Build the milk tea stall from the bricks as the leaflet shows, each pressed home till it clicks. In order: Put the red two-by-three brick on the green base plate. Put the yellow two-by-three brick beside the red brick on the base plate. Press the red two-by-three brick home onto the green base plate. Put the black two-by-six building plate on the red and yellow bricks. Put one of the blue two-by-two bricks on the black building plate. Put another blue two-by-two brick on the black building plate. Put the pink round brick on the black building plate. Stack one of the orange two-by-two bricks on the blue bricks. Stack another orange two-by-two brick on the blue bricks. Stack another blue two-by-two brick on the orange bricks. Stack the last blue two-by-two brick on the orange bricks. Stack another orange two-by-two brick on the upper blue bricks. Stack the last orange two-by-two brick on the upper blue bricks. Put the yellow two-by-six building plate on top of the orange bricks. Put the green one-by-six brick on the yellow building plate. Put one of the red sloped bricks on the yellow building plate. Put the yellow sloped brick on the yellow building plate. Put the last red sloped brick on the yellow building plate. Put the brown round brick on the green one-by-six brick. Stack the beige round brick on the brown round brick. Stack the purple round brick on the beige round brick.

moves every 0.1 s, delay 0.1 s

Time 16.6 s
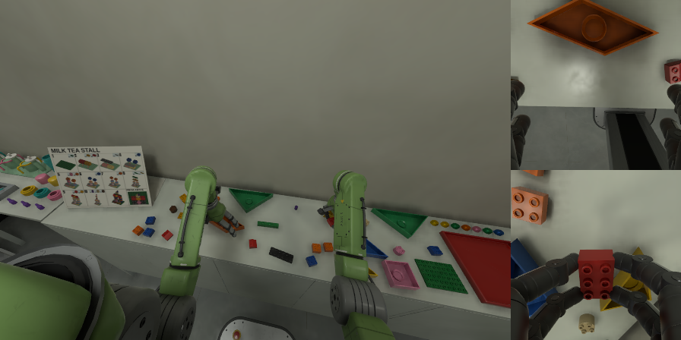C544 R589660340516599505474499597025t518480646i518521646m482521646r482480646e561622265 L465647329500600500598500481126t518574647i518426647m482426647r482574647e456612257

R560500475500507499500
R559499474500508499500
R558499474500508499500
R559499475500507499500
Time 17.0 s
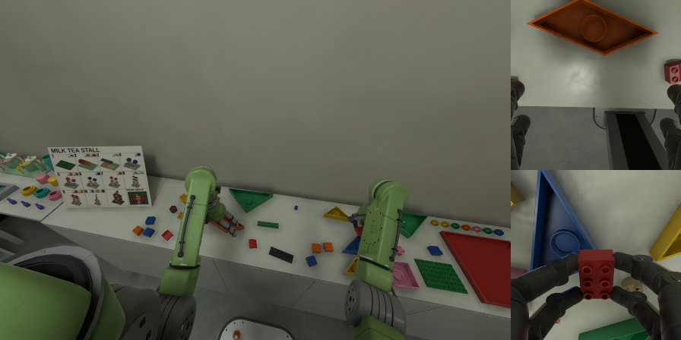C544 R614660329516599503485499599025t518480646i518521646m482521646r482480646e569622262 L465647329500600500598500481126t518574647i518426647m482426647r482574647e456612257

R559499474499507499500
R559499474499508499500
R559499475500508499500
R558499475500507499500
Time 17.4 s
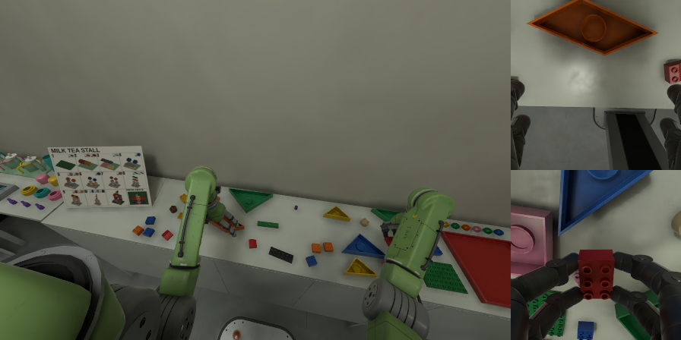C544 R639660318516599500496500600025t518480646i518521646m482521646r482480646e580620262 L465647329500600500598500481126t518574647i518426647m482426647r482574647e456612257

R558499474500507499500
R557499475500508499500i500462479r500536481
R552501477501507499500
R545503480501506499500
